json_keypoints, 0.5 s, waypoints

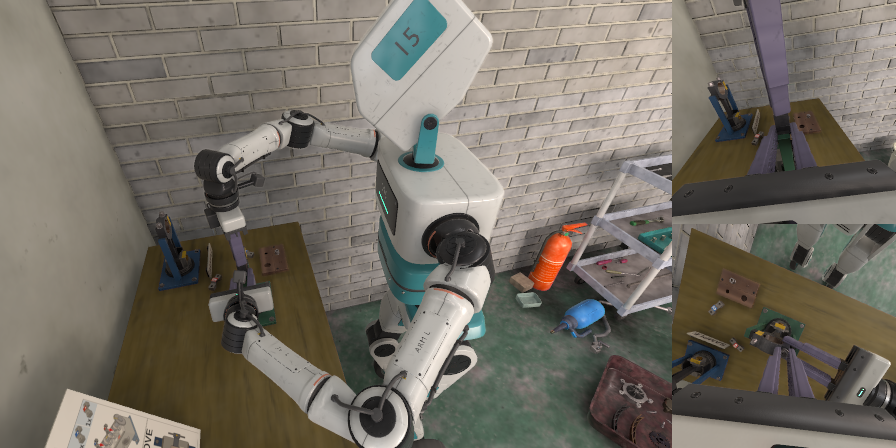R 510 22 1072, 1 -4 -100, -38 92 -4, 13. L 510 26 1014, 13 -93 -35, -99 -14 0, 23. Base. Camera 329 669 1648, -8 -79 -61, -99 11 -2
{"right": {"points": [509.5, 26.7, 1192.0, 516.4, 6.7, 1072.7, 503.9, 37.0, 1071.4]}, "left": {"points": [493.9, 137.1, 1055.8, 488.4, 22.6, 1014.1, 531.1, 28.8, 1014.0]}, "base": [0.0, 0.0, 0.000]}

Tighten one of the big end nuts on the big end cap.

{"right": {"points": [509.6, 26.6, 1191.9, 508.3, 12.0, 1072.4, 512.2, 31.6, 1071.7]}, "left": {"points": [494.1, 136.6, 1055.8, 499.7, 23.9, 1013.9, 519.5, 26.7, 1013.8]}, "base": [0.1, 0.0, 0.000]}
